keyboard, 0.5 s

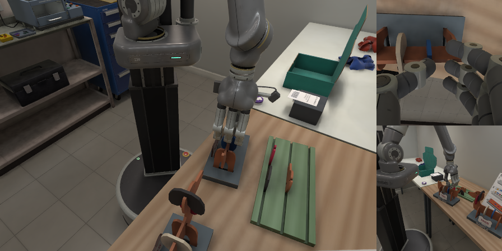R 127 452 482, -4 99 -13, -35 -13 -93, 12, tips 0 -17 175, 30 17 178, 0 18 179, -30 17 178. Base. Camera 1465, 0 66 75, 100 -1 0

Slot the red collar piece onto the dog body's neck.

> d17 r35 w1 q10 z9 thumb 0 1 -1 index 0 1 0 middle 0 1 0 ring 0 1 0
